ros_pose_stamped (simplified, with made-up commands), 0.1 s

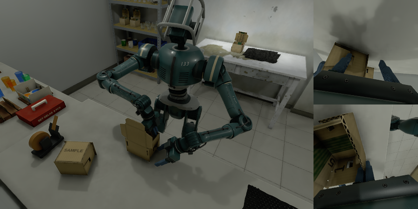R 427 36 73, 0 35 -94, -100 6 2, 3. L 518 92 42, 22 -68 -70, 95 32 -1, 81. Base. Camera 1003 312 782, -71 -34 -62, -43 90 0
right_pose: {position: {x: 0.4266, y: 0.0363, z: 0.0734}, orientation: {x: -0.672, y: 0.718, z: 0.129, w: 0.123}}
right_gripper: {position: 0.0025}
left_pose: {position: {x: 0.5180, y: 0.0922, z: 0.0418}, orientation: {x: 0.537, y: 0.749, z: -0.233, w: 0.312}}
left_gripper: {position: 0.0812}
base: {forward: 0.0000, left: 0.0000, turn_left: 0.000}

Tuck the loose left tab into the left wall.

right_pose: {position: {x: 0.4275, y: 0.0376, z: 0.0717}, orientation: {x: -0.671, y: 0.718, z: 0.139, w: 0.125}}
right_gripper: {position: 0.0000}
left_pose: {position: {x: 0.5161, y: 0.0982, z: 0.0408}, orientation: {x: 0.539, y: 0.748, z: -0.235, w: 0.309}}
left_gripper: {position: 0.0819}
base: {forward: -0.0001, left: 0.0000, turn_left: 0.000}
